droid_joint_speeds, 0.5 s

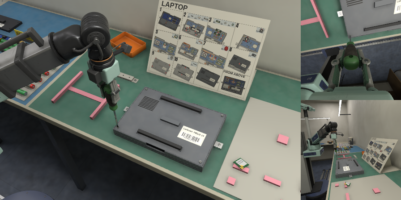R joints 52 109 62 62 0 -109 138, 391 -435 201, 0 0 -100, -17 -99 0, 31. Torso joints 577. Base. Camera -59 -847 820, 58 35 -74, 46 -88 -6

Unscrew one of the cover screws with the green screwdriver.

[-0.01, 0.00, 0.003, 0.003, 0.00, 0.01, -2.16, 0.77, 0.000, 0.000, 0.000, 0.000]
